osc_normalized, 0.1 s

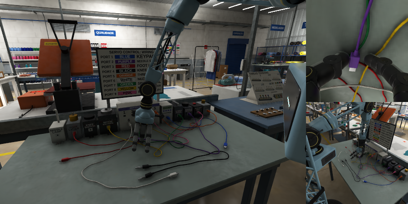R 701 -95 26, 12 10 -99, -65 76 -1, 24, tips 0 -25 176, 30 124 157, 0 22 178, -30 124 157. Camera 196 412 451, 61 -73 -30, -77 -64 -1

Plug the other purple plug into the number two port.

[0.000, 0.000, 0.000, 0.000, 0.000, 0.000, 0.72, 0.000, 0.013, -0.003, 0.000, 0.000, 0.000, 0.000, -0.011, -0.002, 0.000, 0.000, 0.000]
